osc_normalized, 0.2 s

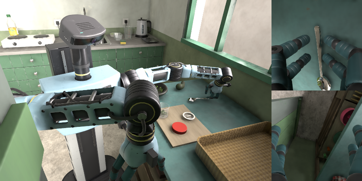R 498 -28 238, 0 0 -100, 0 100 0, 112, tips 19 -66 131, 19 66 131, -19 66 131, -19 -66 131. L 199 808 42, -38 23 -90, 78 -45 -44, 21, tips 18 19 131, 19 -19 131, -19 -18 131, -19 18 131. Base. Camera 703 -190 633, -70 51 -50, 58 82 2

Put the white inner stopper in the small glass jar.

[0.000, 0.000, 0.000, 0.000, 0.000, 0.000, -1.00, 0.000, 0.000, 0.000, 0.000, 0.000, 0.000, 0.000, 0.000, 0.000, 0.000, 0.000, 0.000, 0.035, -0.018, 0.196, 0.000, 0.000, 0.000, 0.61, 0.000, 0.000, 0.000, 0.000, 0.000, 0.000, 0.000, 0.000, 0.000, 0.000, 0.000, 0.000, 0.000, 0.000, 0.000]
